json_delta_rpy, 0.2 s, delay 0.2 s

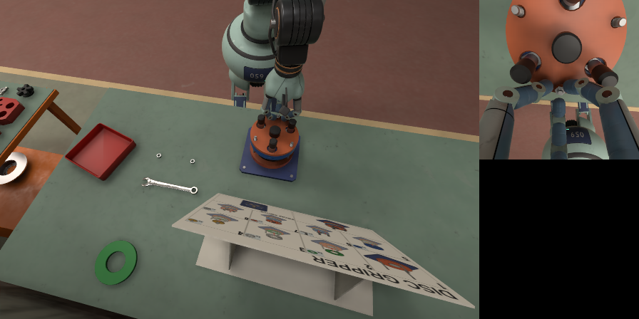R 409 19 125, 0 0 -100, -60 -80 0, 18, tips 0 -18 147, 14 6 146, -16 9 147. Base. Camera 817 -82 614, -48 -1 -88, 1 100 -2

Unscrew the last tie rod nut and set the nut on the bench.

{"arm": {"position": {"x": -0.2, "y": -0.3, "z": -0.4}, "rotation": {"roll": 0.0, "pitch": 0.0, "yaw": -11.5}}}
